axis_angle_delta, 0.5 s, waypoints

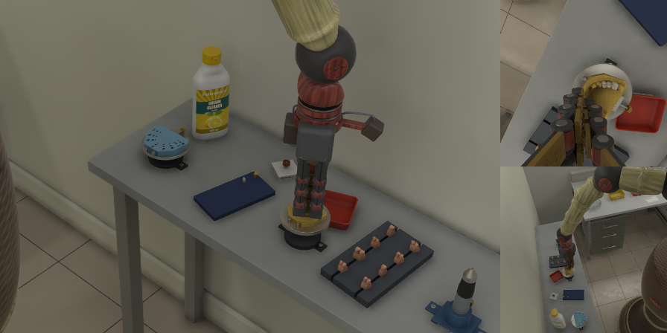R 384 -497 91, 1 -1 -100, 98 18 1, 0. Camera -583 -682 947, 75 22 -63, 32 -95 5

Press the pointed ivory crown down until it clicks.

position: -0.1 0.1 -1.1; rotation: 0.04 1.00 -0.05 0.2
